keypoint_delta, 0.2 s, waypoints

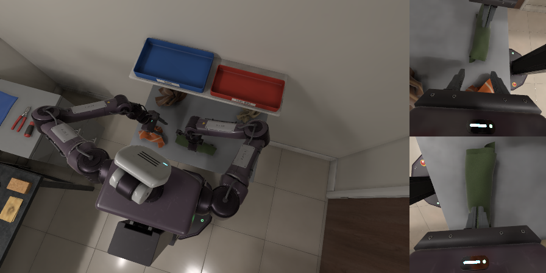R -50 1221 309, 1 100 3, 29 -3 96, 4. L -231 1168 383, 54 82 -17, -29 -1 -96, 60. Base. Camera 2041, 0 96 28, 100 0 0

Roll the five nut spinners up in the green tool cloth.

R498508494498501495501500504 L500500500 B500500500
